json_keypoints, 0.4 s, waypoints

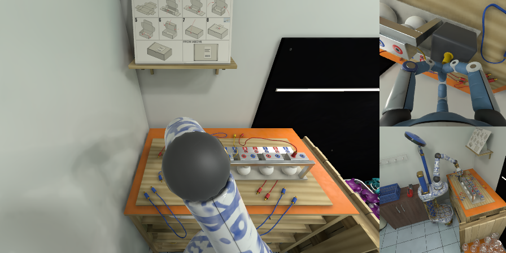R 496 107 1011, 28 -27 -92, 29 94 -18, 0, tips 0 -7 133, 3 3 132, -8 4 133. Base. Head 0 40. Camera 22 151 1602, 77 0 -64, 0 -100 0
{"arm": {"points": [462.6, 138.6, 1122.2, 493.3, 97.3, 1013.3, 499.0, 116.1, 1009.6], "thumb": [0.0, -7.2, 133.1], "index": [3.5, 3.4, 131.9], "middle": [-7.9, 3.5, 133.3]}, "base": [0.0, 0.0, 0.000], "head": [0.002, 0.700]}

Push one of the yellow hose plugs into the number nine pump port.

{"arm": {"points": [464.0, 138.2, 1109.8, 494.0, 96.5, 1000.9, 499.8, 115.3, 997.1], "thumb": [0.0, 2.5, 126.8], "index": [-5.1, -3.0, 124.7], "middle": [5.4, -2.9, 124.5]}, "base": [0.1, 0.0, 0.000]}
